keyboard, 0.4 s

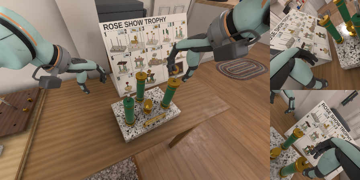R 120 173 229, 0 100 4, -46 -4 89, 35, tips 12 10 105, 20 59 106, 5 57 106. L -134 238 239, 2 100 1, -59 2 -81, 49, tips 13 -8 105, 20 -70 105, 5 -70 105. Base. Head 0 21. Camera 368, 0 74 67, 100 0 0

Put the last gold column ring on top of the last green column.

R> d2 r18 w35 i3 q12 l4 z15 index 0 6 0 middle 0 8 0 L> x1
